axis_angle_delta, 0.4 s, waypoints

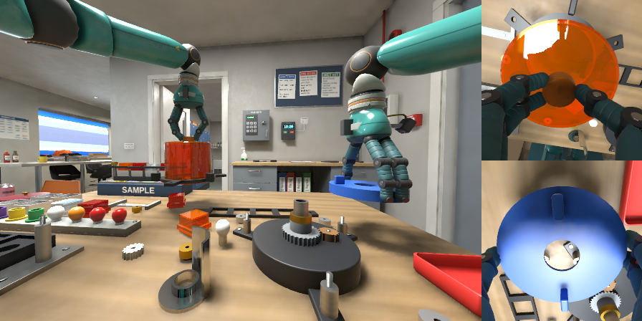R 574 -113 106, 1 -2 -100, -98 -21 0, 121, tips 0 -70 146, 12 68 147, -12 68 147. L 610 332 226, 0 0 -100, 37 -93 0, 25, tips 0 21 145, 12 -21 146, -12 -23 147. Base. Camera 187 28 164, 95 31 -3, 31 -95 0

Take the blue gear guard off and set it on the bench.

right position: 3.5 -4.2 -5.5; rotation: -0.36 -0.93 0.04 0.3; gripper: 10.6; thumb: 0.0 1.1 0.3; index: 0.0 -1.0 0.2; middle: 0.0 -1.0 0.3
left position: 0.0 0.0 0.1; gripper: 1.0; thumb: 0.0 -2.0 -0.8; index: 0.0 1.5 -0.5; middle: 0.0 1.6 -0.5
base: 0.0 0.0 0.0
